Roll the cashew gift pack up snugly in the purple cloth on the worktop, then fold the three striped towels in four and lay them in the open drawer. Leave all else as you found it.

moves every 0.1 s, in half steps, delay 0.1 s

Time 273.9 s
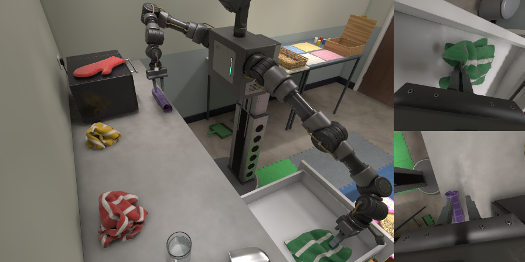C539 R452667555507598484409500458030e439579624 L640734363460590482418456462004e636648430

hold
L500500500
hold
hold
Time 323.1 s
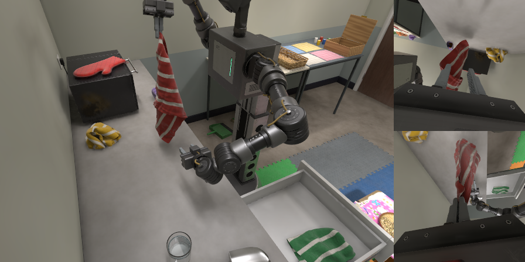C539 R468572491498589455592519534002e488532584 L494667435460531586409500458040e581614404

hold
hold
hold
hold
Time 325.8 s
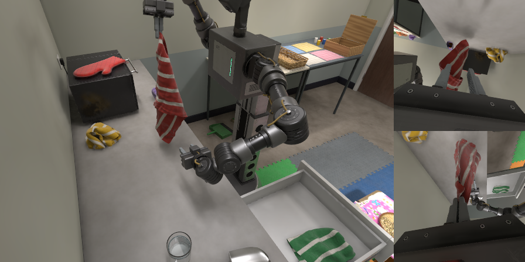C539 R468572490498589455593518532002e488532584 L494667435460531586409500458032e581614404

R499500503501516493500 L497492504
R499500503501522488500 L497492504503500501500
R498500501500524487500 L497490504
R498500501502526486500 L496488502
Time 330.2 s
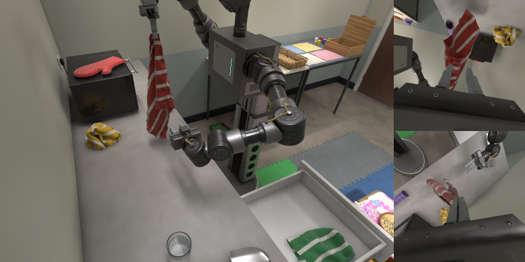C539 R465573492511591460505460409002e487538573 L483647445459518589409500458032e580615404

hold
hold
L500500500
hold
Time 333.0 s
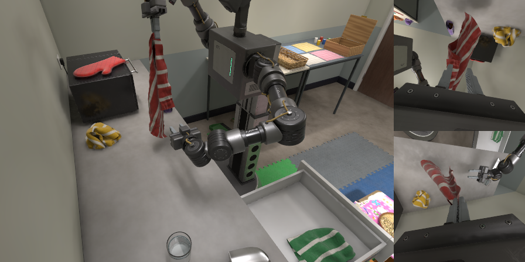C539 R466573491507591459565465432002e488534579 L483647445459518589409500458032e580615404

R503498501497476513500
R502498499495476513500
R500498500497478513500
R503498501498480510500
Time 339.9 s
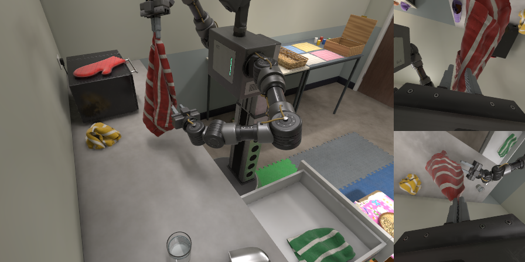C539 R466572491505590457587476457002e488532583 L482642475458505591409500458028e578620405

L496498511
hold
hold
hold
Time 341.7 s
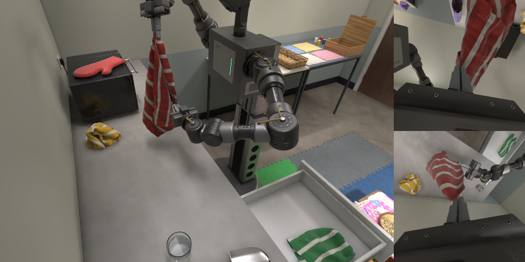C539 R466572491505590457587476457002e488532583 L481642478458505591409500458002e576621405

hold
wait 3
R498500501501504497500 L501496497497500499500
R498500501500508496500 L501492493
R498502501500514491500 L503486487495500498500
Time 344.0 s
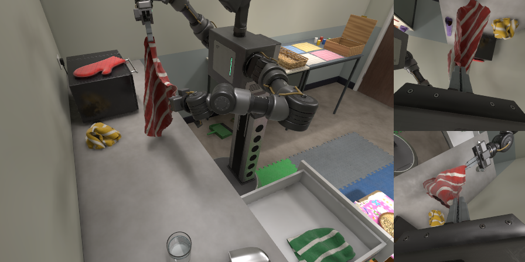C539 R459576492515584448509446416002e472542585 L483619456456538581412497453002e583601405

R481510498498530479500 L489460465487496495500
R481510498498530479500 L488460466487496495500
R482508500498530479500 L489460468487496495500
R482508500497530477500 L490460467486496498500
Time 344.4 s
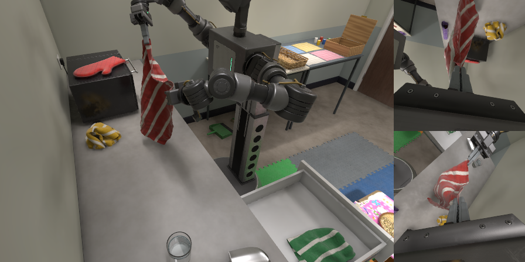C539 R456578491517581445487446417002e466546586 L481612449455545577413496451002e579593406

R481510498497530477500 L490460467486496498500
R481510498497528477500 L490462467487494495500
R479510497497528477500 L488462466487494495500
R478510495499528476500 L484464468487496497500
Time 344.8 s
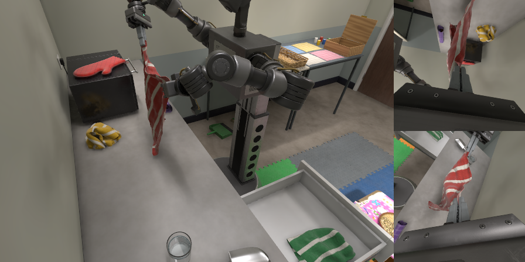C539 R452580491518577439459450424002e460551588 L479603442454554570414493449002e575584409

R475510494499528476500 L480470469487496497500
R474510493499528476500 L476474469487496497500e472448525
R469510491497528475500 L473476469488496499500
R469510491497528475500 L469478469488496499500
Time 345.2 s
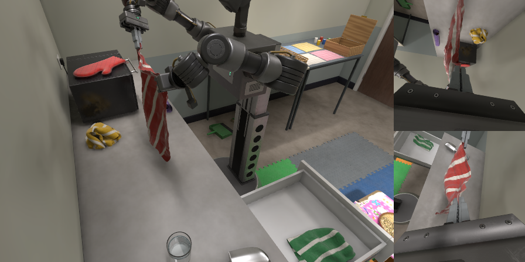C539 R447582489519574435437458434002e456556588 L475597435453560565415491447002e569574413

R469510491497528475500 L470478470488494499500
R471510490497526475500 L470478470488494499500
R468510489497526475500 L472478469488496499500
R468510489498528474500 L472478469488496499500
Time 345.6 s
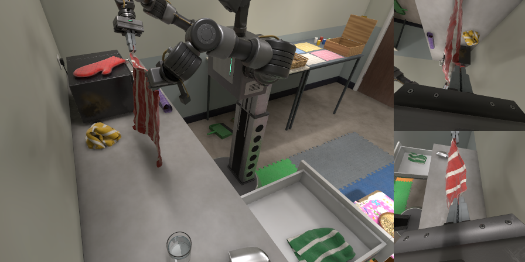C539 R440584487519569430420469449002e452562588 L469593429452565558417487446002e562565419

R469510491498528474500 L472478469488496499500
R473510491497524477500 L473480473490496498500
R477508494497520481500 L479484479491496500500
R482506495497516486500 L485486483494496501500
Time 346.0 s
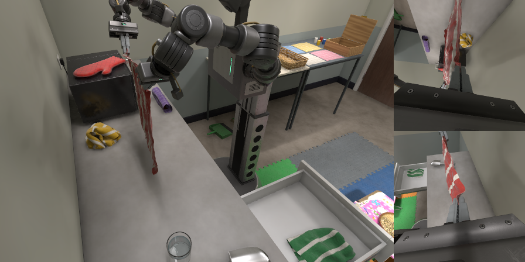C539 R434586485517565426408483464002e449567587 L463589423451570552418484445002e552558427

R489502496497510490500 L491488487496498500500
R496500497499506494500
L499498498498500501500
L500500500
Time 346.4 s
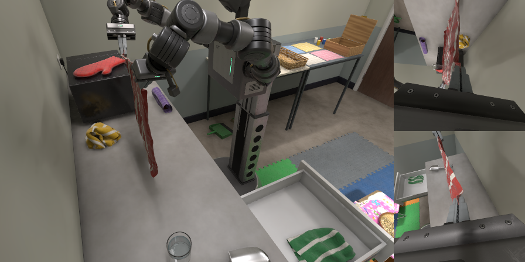C539 R432587484516563424405489471002e448569587 L461587421451571550419483445002e547555431

hold
hold
hold
hold
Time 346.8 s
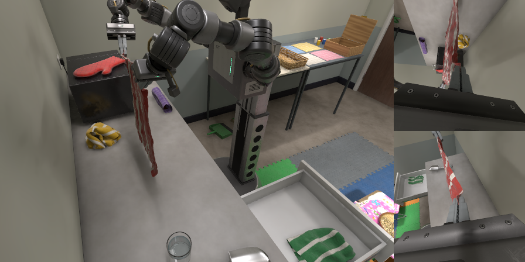C539 R432587484516563424405489471002e448569587 L461587421451571550419482445002e548555431

hold
hold
hold
hold
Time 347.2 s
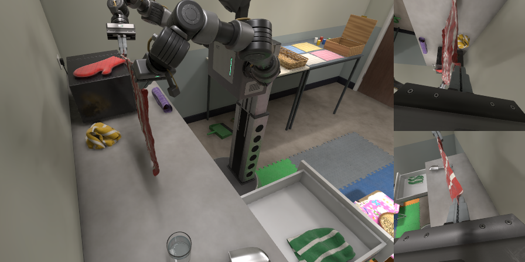C539 R432587484516563424405489471002e448569587 L461587421451571550419482445002e548555431

hold
hold
hold
hold
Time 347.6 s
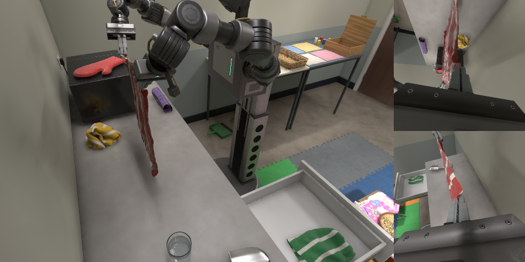C539 R432587484516563424405489471002e448569587 L461587421451571550419482445002e548555431

hold
hold
hold
hold
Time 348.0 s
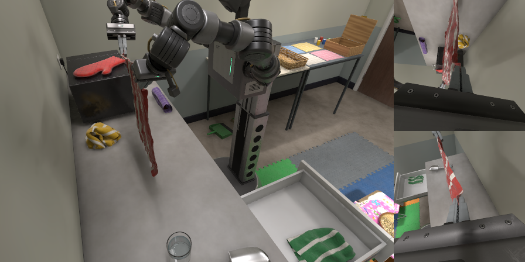C539 R432587484516563424405489471002e448569587 L461587421451571550419482445002e548555431

hold
hold
hold
hold
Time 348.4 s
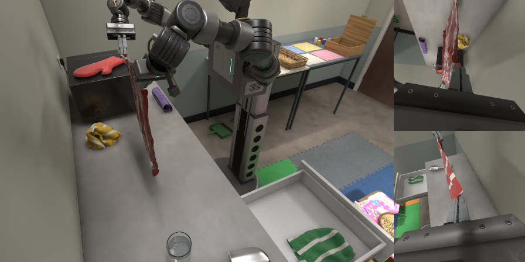C539 R432587484516563424405489471002e448569587 L461587421451571550419482445002e548555431

hold
hold
hold
hold
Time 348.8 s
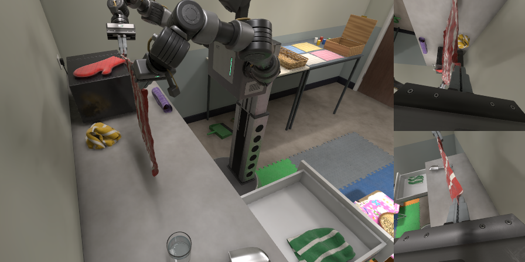C539 R432587484516563424405489471002e448569587 L461587421451571550419482445002e548555431

hold
hold
hold
R509500505 L509500505
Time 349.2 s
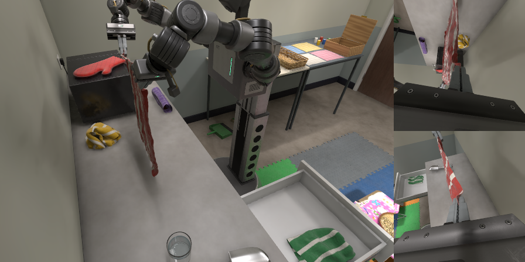C539 R432587484516563424405489471002e448569587 L461587421451571550419482445002e548555431

R519500511 L518500509
R529500519 L530500516501502497500
R540500523500498500500 L542498522
R550502529502498499500 L552500528501502497500
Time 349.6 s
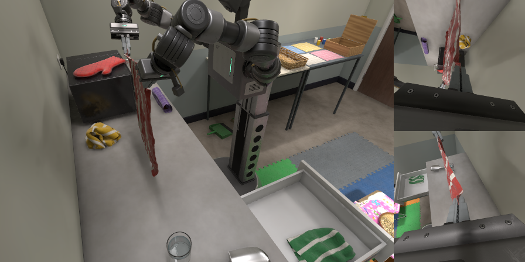C539 R436587487516563424405489471002e446571590 L465587423452572550418483445002e552555429

R561502533e485512541 L562500532501502497500
R566500534 L567502532500504496500
R566500534501498497500 L568500533500504496500
R565502537 L564500535501504497500
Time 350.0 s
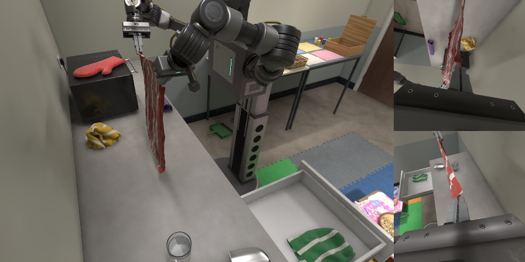C539 R448587493517563424405489470002e443573598 L477588429454573551417485446002e565557423

R562502536 L564502535503504496500
R564502535 L565502533502504495500e563512487
R566502534502496499500 L565502533502504495500
R566502534e500488531 L566502534500504496500
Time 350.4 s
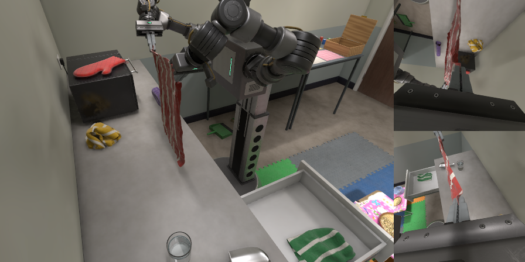C539 R461588500518563425405490469002e441576603 L490588436457573553416488448002e577560419

R565502537501498497500e503482534 L568502533501504497500
R564504535501496497500e502488526 L568502533503504496500
R566506534503494496500 L568504533504506494500
R567506532502494495500 L567506532504506494500
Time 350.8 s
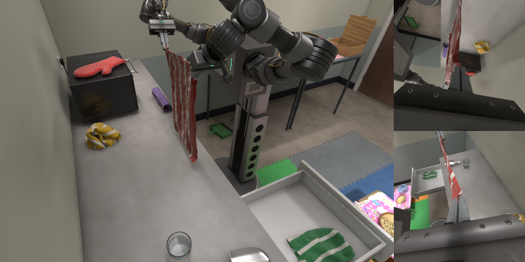C539 R474588507520563425406491467002e441574609 L504588443460574554414490450002e589565417

R567508532504494494500 L566508530504506494500
R567508532504494494500 L567508532502506495500
R568508533504494496500 L568506533502506495500
R568506533502492495500 L570506533504506494500
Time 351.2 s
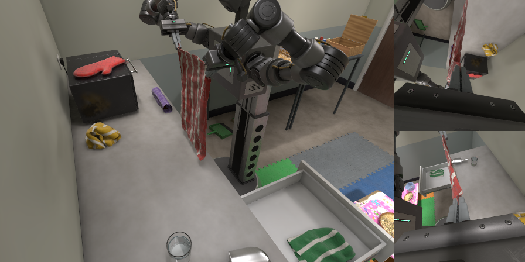C539 R487590513525564427407495464002e441574610 L517590449464574557412494453002e597570415

R568508533502492495500 L569508531504506494500
R564512531502494495500 L563512529504506494500e535524498
R555518526503494496500 L555518526502506495500e533524499
R544532521503494496500 L544530521502506495500
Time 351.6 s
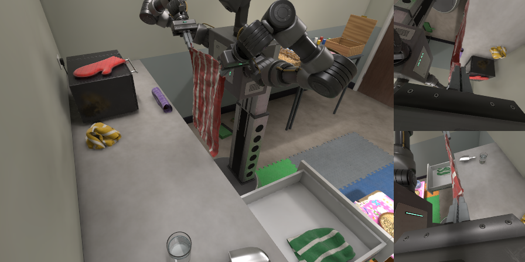C539 R500592519530564429408498460002e441573610 L530592455469575559410498456002e605576414

R529544514 L529544514
R515558508 L515558508
R505566502 L505566502
R500570500 L500568500
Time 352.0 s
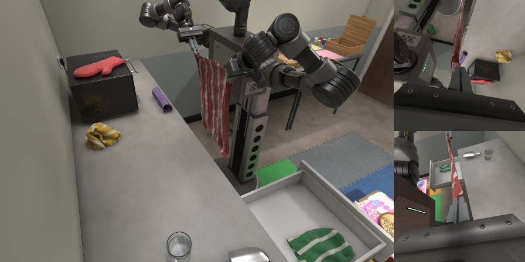C539 R506601522532564430409500458002e440577608 L536602457472575560409499458002e609584412

R496566500 L496566497
R485556496 L488556493
R472544489e491538504 L474544488499500498500
R454530480503500501500 L455528482
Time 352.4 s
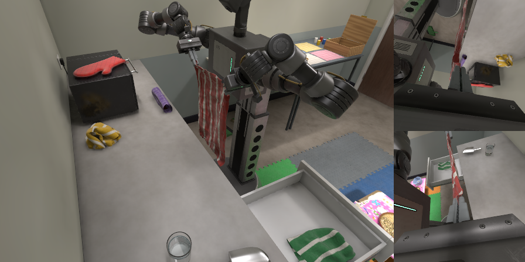C539 R504614521532564430409500458002e437586606 L534614456472575560409500458002e611593411

R441520476 L443518475496500497500
R435512472503500501500 L436512469
R434510470 L436510469496500500500
R434510470503502501500 L436510469496500500500
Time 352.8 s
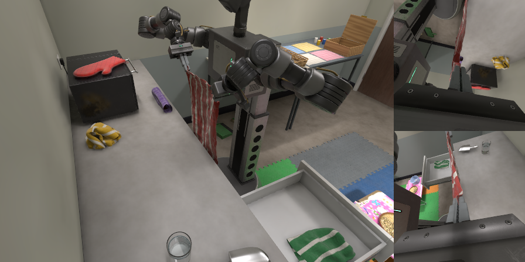C539 R493618516532565432410500457002e435593608 L523618451473576559409501458002e604588410

R437510471 L436508469496498500500
R437510471503500501500 L436510469496498497500
R437512471503500501500 L435512472496500497500
R434516470504500503500 L435516472495500498500
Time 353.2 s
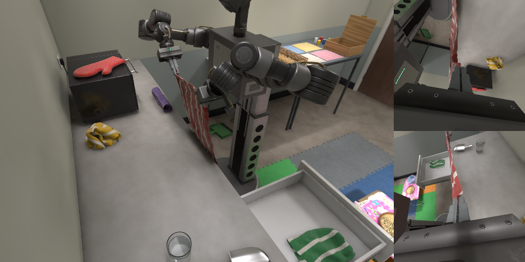C539 R480620509532567433410500457002e434597608 L510620445474578557409501458002e593581410

R435520472 L437520471
R439522472504500503500 L440524469495500498500
R441526471 L441526471495500498500e438478510
R439528472504502503500 L440528474492500497500
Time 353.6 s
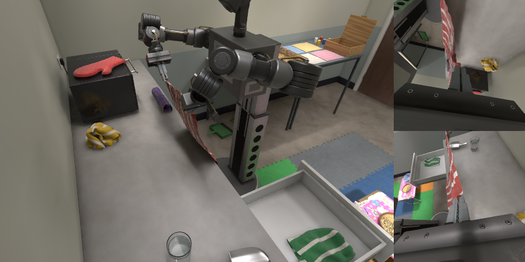C539 R468624504531569434410500457002e434599606 L497624439475580555409501458002e580577411

R440530474505502502500 L439528472492498497500
R440530474 L439530472
R440530474504500503500 L441532471495500498500
R442536473504500503500 L444536472495500498500
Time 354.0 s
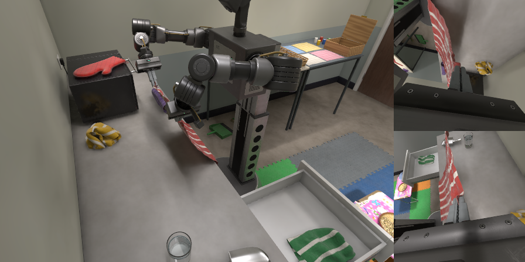C539 R456630498530571436409500458002e435600602 L485630434477582551409501458002e567574413

R445538474504500503500 L446538476493500499500
R448544476503502501500 L448542476495500498500
R451546477503502501500 L451544477495500498500
R451548477504500503500 L451548477495498498500
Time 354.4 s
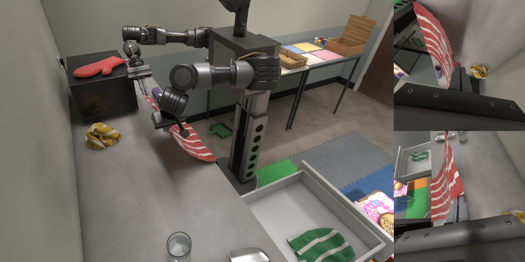C539 R445638493529572438409500458002e436601596 L474638429478585548409500458002e554575417

R451548477504500503500 L454548478495498498500
R457542481 L459544480495500498500
R465536484503502501500 L465536484
R475526490503500501500 L474526488497500499500
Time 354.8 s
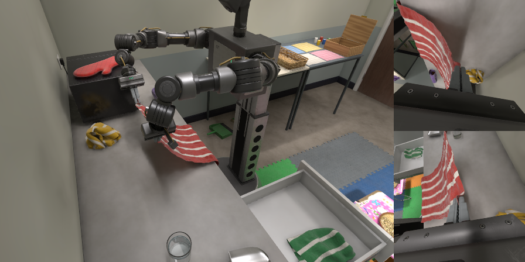C539 R435647489529574439409500458002e437603590 L465648425479587546409500458002e542578420

R481518494 L483518493497500499500
R491508495501500502500 L491508495
hold
hold
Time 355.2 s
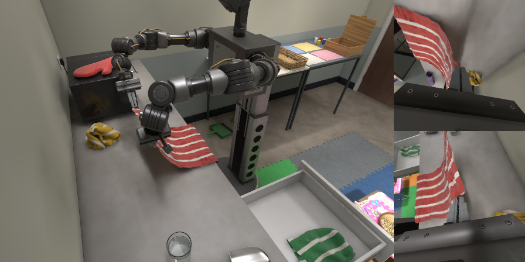C539 R432651487528575440409500458002e439603585 L462651423480587544409500458002e536581423

hold
hold
hold
hold
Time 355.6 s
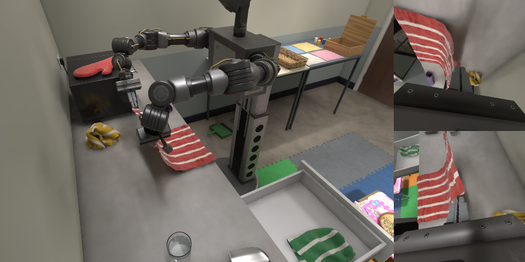C539 R432651487528575440409500458002e439603585 L462651423479587544409500458002e536581423

hold
hold
hold
hold
